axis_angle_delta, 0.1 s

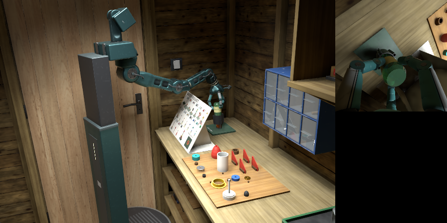R 691 -95 967, -15 -34 -93, -98 -5 17, 44, tips 0 -24 151, 23 13 151, -35 20 153. Base. Camera -713 -1531 1627, 53 78 -32, 81 -58 -5

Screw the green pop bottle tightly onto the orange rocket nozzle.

position: 0.0 0.0 0.0; rotation: -0.22 -0.42 -0.88 0.7; gripper: 3.0; thumb: 0.0 0.0 0.0; index: -0.1 0.0 0.0; middle: 0.2 -0.2 -0.1
base: 0.0 0.0 0.0
